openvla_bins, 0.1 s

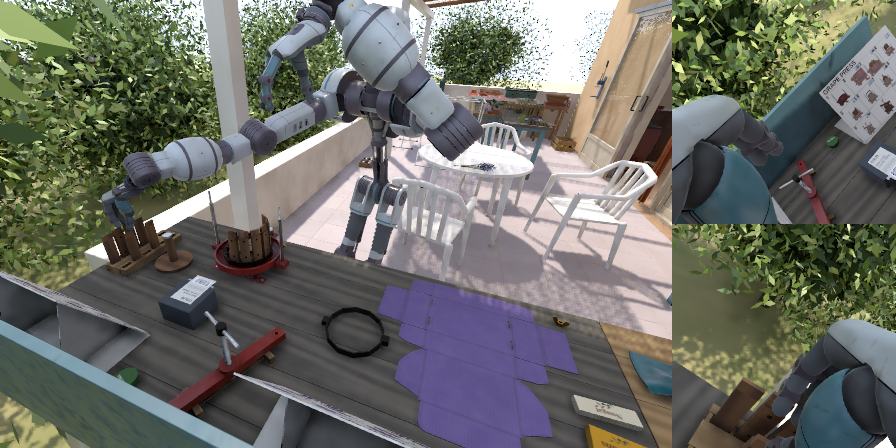R -745 -2 1078, -12 85 52, -94 -26 22, 22, tips 21 37 153, 30 79 154, 6 79 154. L -114 -306 751, -4 87 49, 67 -35 66, 119, tips 21 14 152, 30 -130 154, 6 -130 154. Base. Camera 743, 4 -87 -49

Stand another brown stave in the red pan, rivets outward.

127 135 132 128 128 128 41 128 131 128 128 127 128 128 127 128 128 128 128 128 128 128 255 128 128 128 128 128 128 128 128 128 128 128 128
